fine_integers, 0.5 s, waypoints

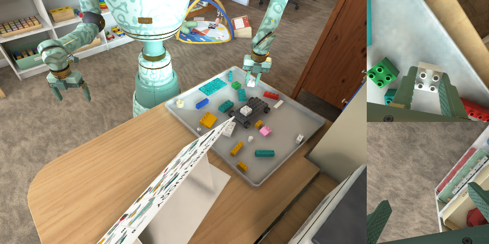R 372 -294 819, 0 0 -100, 0 100 0, 110. L 232 475 816, 0 0 -100, 20 98 0, 30. Base. Camera 1057 169 1440, -67 0 -74, -2 100 1
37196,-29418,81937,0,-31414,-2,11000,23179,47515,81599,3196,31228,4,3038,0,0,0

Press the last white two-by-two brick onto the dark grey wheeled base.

37233,-29440,81950,-6,-31413,-10,11000,33195,46697,84599,9843,29746,36,1937,1,1,2
